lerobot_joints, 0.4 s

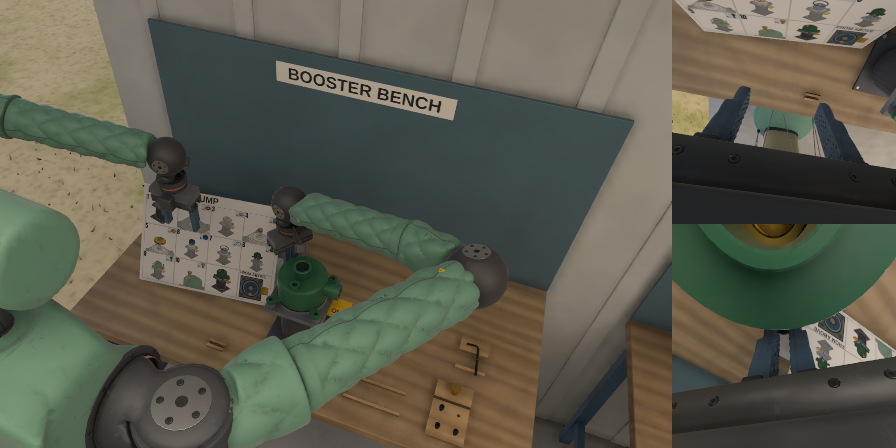R joints 89 41 -105 112 -97 75 18, 698 -114 942, 0 1 -100, -81 58 1, 12. L joints 101 47 -106 125 91 -79 77, 618 147 1062, 0 0 -100, -1 -100 0, 68. Torso joints 753. Base. Camera -151 -510 1997, 68 22 -70, 34 -94 4
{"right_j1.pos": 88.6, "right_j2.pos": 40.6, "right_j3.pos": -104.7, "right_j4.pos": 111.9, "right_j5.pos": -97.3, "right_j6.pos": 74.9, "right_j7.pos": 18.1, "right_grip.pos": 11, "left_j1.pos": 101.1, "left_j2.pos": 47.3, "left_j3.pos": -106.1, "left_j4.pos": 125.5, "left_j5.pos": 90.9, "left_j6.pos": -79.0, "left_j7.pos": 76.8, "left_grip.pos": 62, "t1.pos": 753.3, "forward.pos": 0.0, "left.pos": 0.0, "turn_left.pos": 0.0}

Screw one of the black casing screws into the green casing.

{"right_j1.pos": 87.8, "right_j2.pos": 40.9, "right_j3.pos": -103.2, "right_j4.pos": 112.0, "right_j5.pos": -97.4, "right_j6.pos": 76.5, "right_j7.pos": 70.5, "right_grip.pos": 0, "left_j1.pos": 101.5, "left_j2.pos": 47.4, "left_j3.pos": -105.8, "left_j4.pos": 125.6, "left_j5.pos": 91.4, "left_j6.pos": -79.3, "left_j7.pos": 76.8, "left_grip.pos": 62, "t1.pos": 747.8, "forward.pos": -0.1, "left.pos": 0.0, "turn_left.pos": 0.0}
